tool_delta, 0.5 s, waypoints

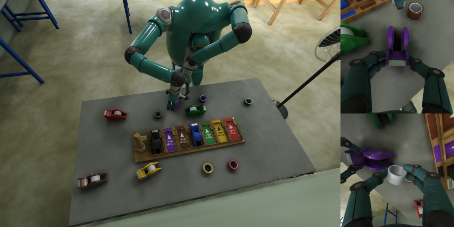R 29 783 515, -9 99 5, -26 2 -96, 35, tips 0 -29 145, 12 20 146, -12 26 147. L 79 838 628, -31 74 -60, -89 0 46, 38, tips 0 28 145, 12 -28 146, -12 -28 146. Base. Camera 879, 2 87 50, 100 -3 0

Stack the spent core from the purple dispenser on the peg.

R498502490498503501486t500502500i500501499m500497500 L500500500500500500485t500476491i500520494m500520494 B500500500
